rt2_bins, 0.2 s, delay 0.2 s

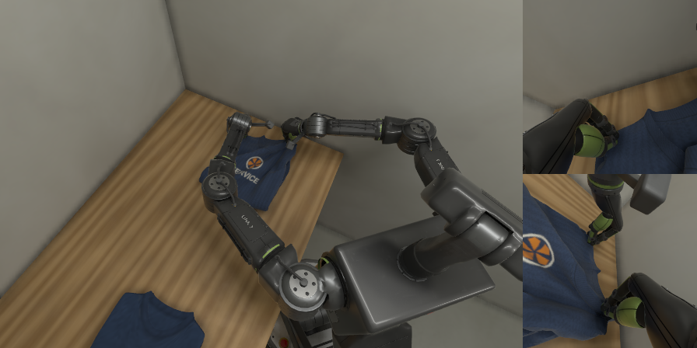R 608 5 60, 5 -13 -99, 91 41 0, 0, tips 14 49 124, 22 50 126, 2 47 125, -12 47 121, -28 49 110. L 696 167 40, 0 0 -100, -97 25 0, 0, tips 15 -42 124, 22 -48 125, 4 -52 126, -13 -47 122, -28 -48 109. Base. Camera -4 356 984, 46 -19 -87, -28 -96 5

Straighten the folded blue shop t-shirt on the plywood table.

0 129 128 129 126 127 130 255 128 128 128 128 128 128 128 128 128 128 128 128 128 128 128 132 129 134 127 123 126 255 128 128 128 128 128 128 128 128 128 128 128 128 128 128 128 128 128 128
